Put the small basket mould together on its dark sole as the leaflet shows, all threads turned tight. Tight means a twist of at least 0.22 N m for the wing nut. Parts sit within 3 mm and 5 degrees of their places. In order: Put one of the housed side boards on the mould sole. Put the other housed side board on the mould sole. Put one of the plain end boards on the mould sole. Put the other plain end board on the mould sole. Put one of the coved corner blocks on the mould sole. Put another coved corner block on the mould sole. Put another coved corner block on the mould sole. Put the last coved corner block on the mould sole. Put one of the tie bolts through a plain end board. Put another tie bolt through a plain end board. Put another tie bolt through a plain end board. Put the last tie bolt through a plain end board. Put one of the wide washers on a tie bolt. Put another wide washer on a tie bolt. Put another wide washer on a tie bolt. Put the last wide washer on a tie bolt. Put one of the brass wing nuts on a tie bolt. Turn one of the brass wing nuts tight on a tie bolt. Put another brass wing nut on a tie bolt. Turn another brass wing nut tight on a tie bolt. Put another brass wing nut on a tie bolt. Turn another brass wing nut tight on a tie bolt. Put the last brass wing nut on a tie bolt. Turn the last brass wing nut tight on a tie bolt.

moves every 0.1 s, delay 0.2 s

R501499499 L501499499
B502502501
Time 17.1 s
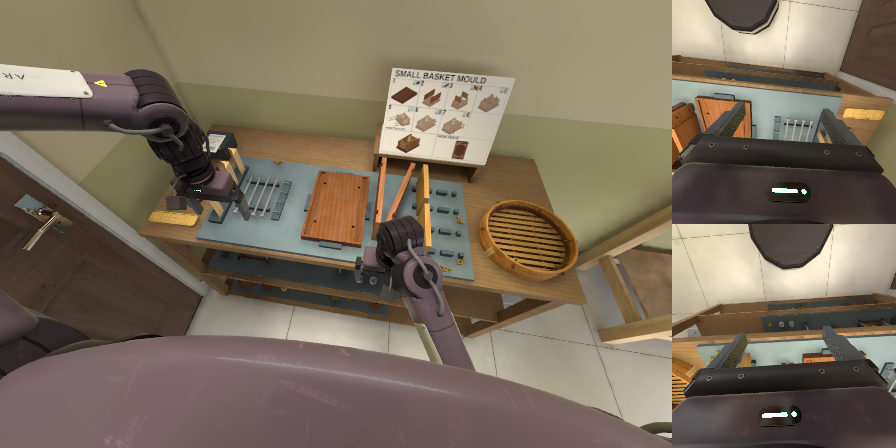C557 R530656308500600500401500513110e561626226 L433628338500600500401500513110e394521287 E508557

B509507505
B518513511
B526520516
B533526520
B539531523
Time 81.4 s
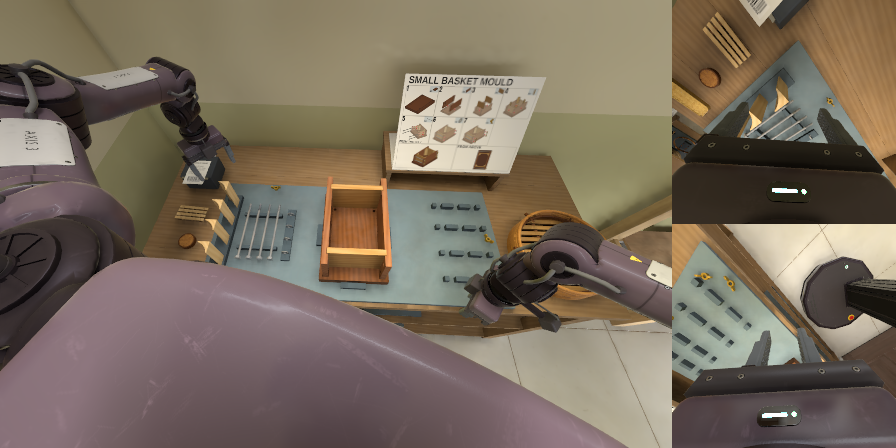C561 R581659282501600499437500422038e627560234 L407658385500600500573500568085e406555318 E525560

L500501497501500500465
hold
hold
hold
hold
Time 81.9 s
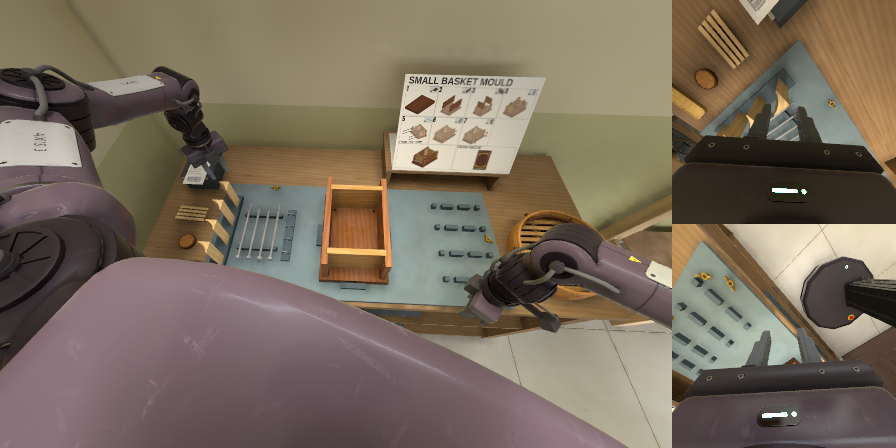C561 R581659283501600499437500422038e627560234 L407661385500600500573500568036e406556318 E525560

hold
L501498498
L501497497
L501497497
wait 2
L502512496
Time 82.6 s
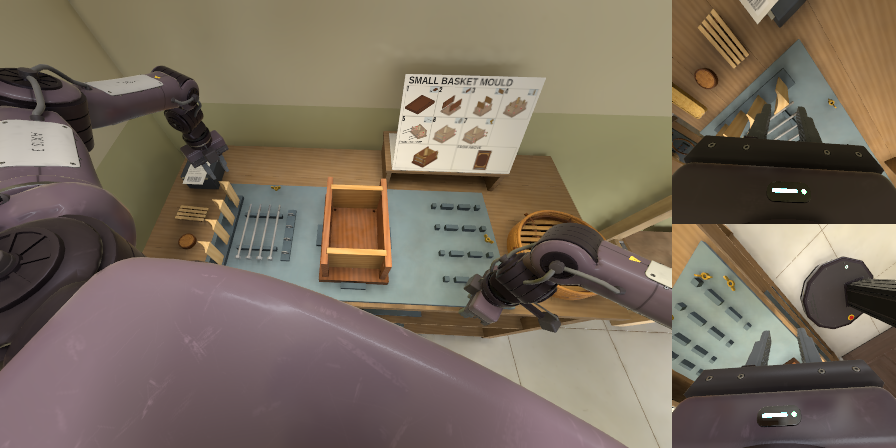C561 R581659283501600499437500422038e627560234 L407660385500600500573500568036e406555318 E525560

L504524494499501500500
L504524495
L502517497
L501512497
L501508497
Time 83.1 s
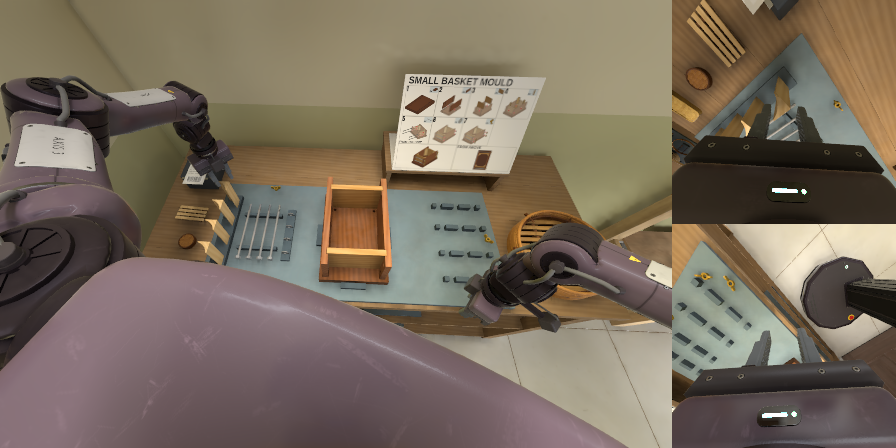C561 R581659282501600499437500422038e627560234 L408670383500600499574500568036e409560319 E525560

L501503498
hold
hold
L501499498500500501464
hold
hold
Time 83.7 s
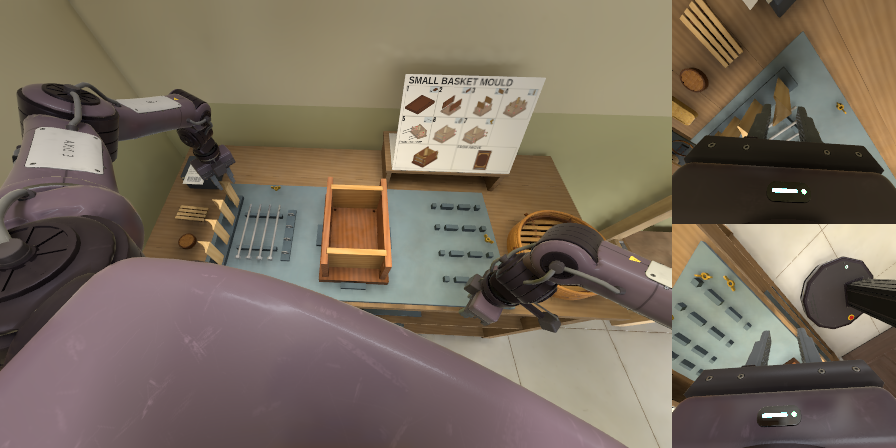C561 R581659283501600499437500422038e627560234 L408672383500600499574500568036e410562320 E525560

hold
hold
hold
hold
hold
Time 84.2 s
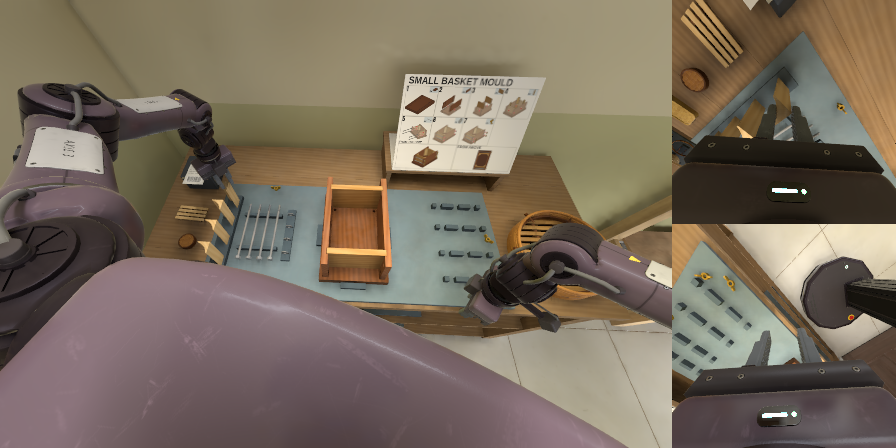C561 R581659282501600499437500422038e627560234 L408673383500600499574501568021e410562320 E525560

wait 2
L500494498
L500487498
L501470499
L503455497502500499500
L509451492508500493500
L513452488514500488500
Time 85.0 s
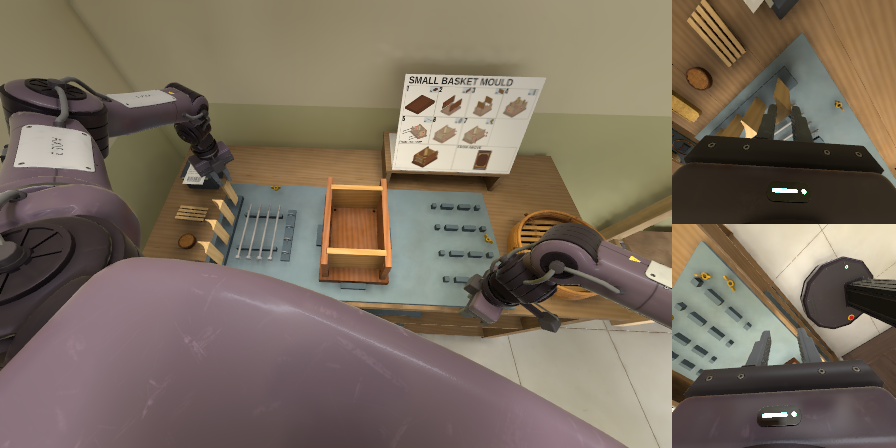C561 R581659282501600499437500422038e627560234 L408664383500600500574500568021e404555316 E525560

L524458486516500486500
L538466485514500487500
L550476486510500491500
L557484488
L560489489501500499500
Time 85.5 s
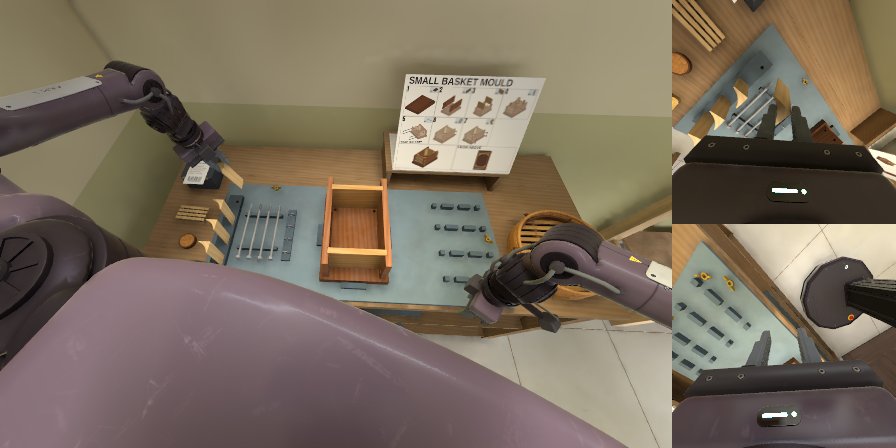C561 R581659283501600499437500422038e628560235 L422642378519595524571470564021e386551294 E525560

L559490488500500499500
L558491486
L557490486
L558492487
L559493487
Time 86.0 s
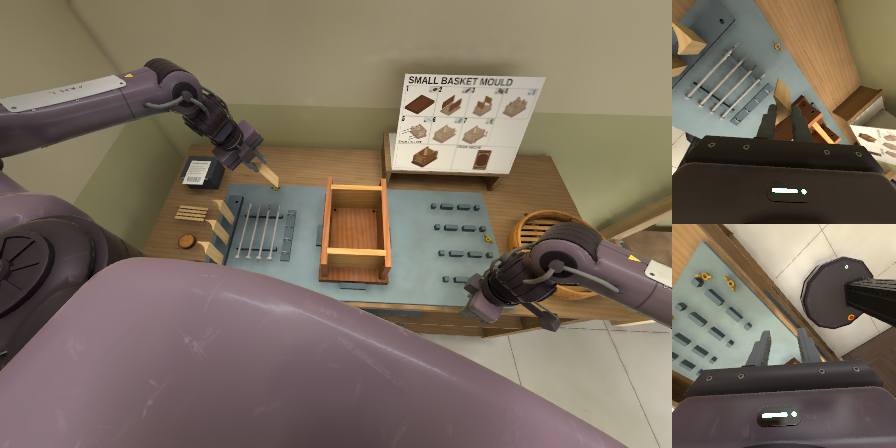C561 R581659283501600499437500422038e627560234 L454636371521594526570467563021e390551302 E525560

Re500500501 L559496488e531498534
L559497488e536496535
L559498488
L559499487
L558500487501500499500
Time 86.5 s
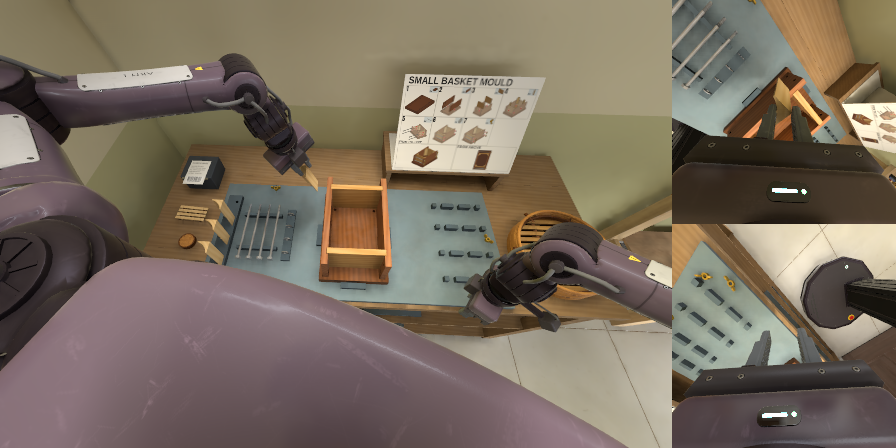C561 R581659283501600499437500422038e627560234 L486634366521594526570467563021e407550319 E525560

L558501487
L556507490
L553514496500500500500e554507517
L541522504496500503500e556506512
L527528512490500508500e561504508
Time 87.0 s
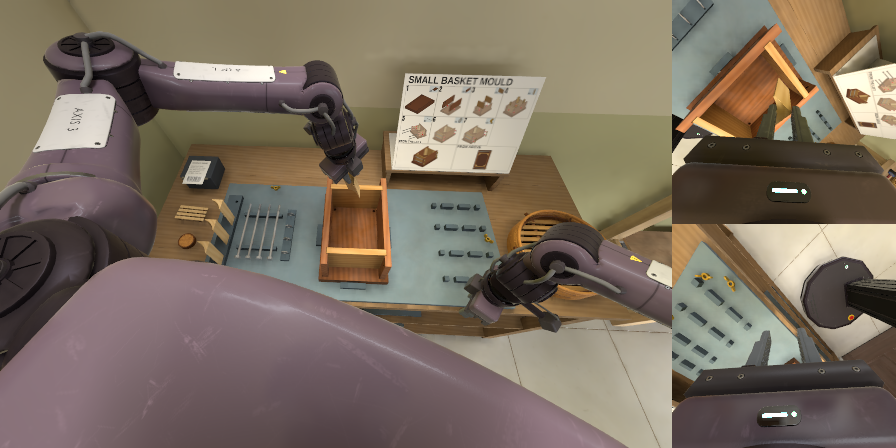C561 R581659283501600499437500422038e627560234 L517636361522594527570466563021e434553332 E525560

L519531516487500511500e566501502
L514527516488500510500e565504497
L511522513491500507500e554508492
L508520510493500506500
L507519508494500505500
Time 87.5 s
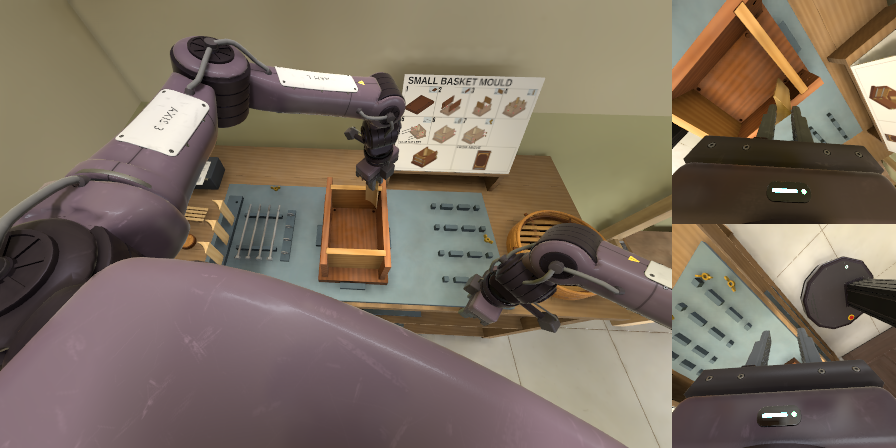C561 R580659282501600499437500422038e626560234 L531652368507600507573490568021e466555333 E525560

L505518505497499503500
L503516503
L500511502
L498506500
L498502499
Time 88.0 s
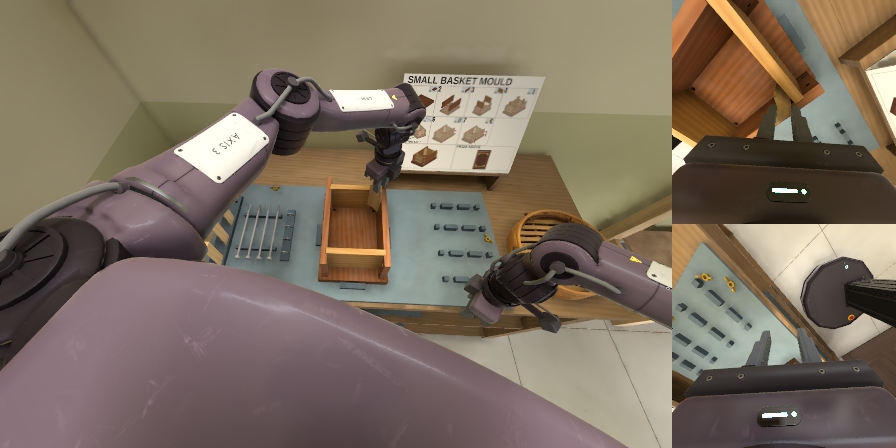C561 R580659282501600499437500422038e626560234 L534662372500600500573500569021e482563327 E525560

L498501499
hold
hold
hold
hold
